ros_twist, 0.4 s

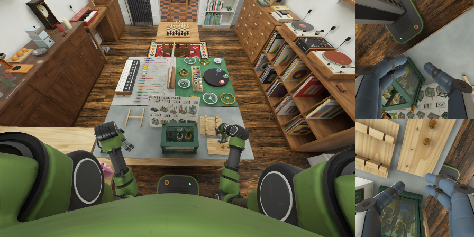R 432 -277 180, -1 1 -100, -92 -40 1, 34, tips 0 -26 145, 12 25 146, -12 25 147. L 307 310 289, -13 -25 -96, 61 74 -28, 30, tips 0 25 146, 12 -23 146, -12 -23 147. Base. Camera 99 4 986, 51 3 -86, 5 -100 0

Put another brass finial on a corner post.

right_twist: {linear: {x: -0.029, y: -0.141, z: -0.156}, angular: {x: 0.00, y: -0.02, z: -0.15}}
right_gripper: {position: 0.034}
right_thumb: {thumb_x: 0.000, thumb_y: 0.000, thumb_z: 0.000}
right_index: {index_x: 0.000, index_y: 0.000, index_z: 0.000}
right_middle: {middle_x: 0.000, middle_y: 0.000, middle_z: 0.000}
left_twist: {linear: {x: 0.000, y: 0.000, z: 0.000}, angular: {x: 0.00, y: 0.00, z: 0.00}}
left_gripper: {position: 0.030}
left_thumb: {thumb_x: 0.000, thumb_y: 0.000, thumb_z: 0.000}
left_index: {index_x: 0.000, index_y: 0.000, index_z: 0.000}
left_middle: {middle_x: 0.000, middle_y: 0.000, middle_z: 0.000}
cmd_vel: {linear: {x: 0.000, y: 0.000}, angular: {z: 0.000}}
